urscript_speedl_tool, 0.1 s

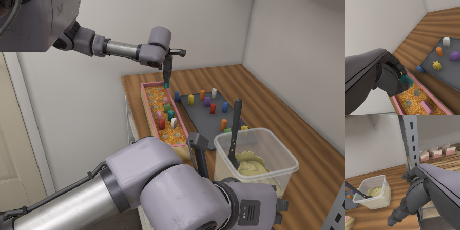R 127 401 359, 2 68 73, 99 7 -9, 96, tips 15 -12 123, 26 105 124, 5 106 125, -16 106 122, -40 102 103. L -9 553 1082, 1 100 0, -9 0 -100, 16, tips 15 -31 124, 22 -64 125, 5 -59 125, -12 -43 56, -28 -39 51. Base. Camera 698, 1 56 83, 100 -3 0

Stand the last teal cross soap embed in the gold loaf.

speedl(in_tool([0.000, 0.000, 0.000, 0.00, 0.00, 0.00]), a=5) # right
rq_move(0) # right
set_thumb([0.000, 0.000, 0.000]) # right
set_index([0.000, 0.000, 0.000]) # right
set_middle([0.000, 0.000, 0.000]) # right
set_ring([0.000, 0.000, 0.000]) # right
set_little([0.000, 0.000, 0.000]) # right
speedl(in_tool([-0.159, -0.064, 0.022, 0.05, 0.00, -0.79]), a=5) # left
rq_move(252) # left
set_thumb([0.000, 0.000, 0.000]) # left
set_index([0.000, 0.000, 0.000]) # left
set_middle([0.000, 0.000, 0.000]) # left
set_ring([0.000, 0.000, 0.000]) # left
set_little([0.000, 0.000, 0.000]) # left
set_base([0.000, 0.000, 0.00])
